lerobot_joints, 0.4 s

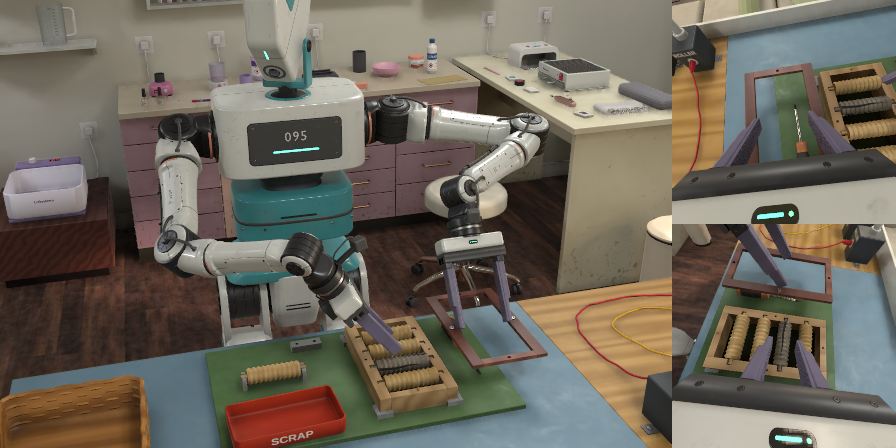R joints 61 7 -54 70 -103 78 -43, 531 100 103, -2 61 -79, 100 3 0, 42. L joints 76 71 -88 125 48 -66 -115, 501 300 98, 57 1 -82, 2 -100 0, 87. Torso joints 372. Base. Camera 1748 -248 927, -89 18 -42, 21 98 -3
{"right_j1.pos": 61.5, "right_j2.pos": 7.3, "right_j3.pos": -54.3, "right_j4.pos": 69.6, "right_j5.pos": -102.9, "right_j6.pos": 77.7, "right_j7.pos": -43.2, "right_grip.pos": 33, "left_j1.pos": 76.4, "left_j2.pos": 71.2, "left_j3.pos": -88.5, "left_j4.pos": 125.5, "left_j5.pos": 48.2, "left_j6.pos": -65.8, "left_j7.pos": -115.3, "left_grip.pos": 68, "t1.pos": 372.1, "forward.pos": 0.0, "left.pos": 0.0, "turn_left.pos": 0.0}

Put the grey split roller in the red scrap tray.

{"right_j1.pos": 61.0, "right_j2.pos": 3.8, "right_j3.pos": -55.9, "right_j4.pos": 66.0, "right_j5.pos": -104.5, "right_j6.pos": 74.8, "right_j7.pos": -43.5, "right_grip.pos": 33, "left_j1.pos": 76.4, "left_j2.pos": 71.2, "left_j3.pos": -88.4, "left_j4.pos": 125.6, "left_j5.pos": 48.3, "left_j6.pos": -65.7, "left_j7.pos": -115.3, "left_grip.pos": 71, "t1.pos": 372.1, "forward.pos": 0.0, "left.pos": 0.0, "turn_left.pos": 0.0}
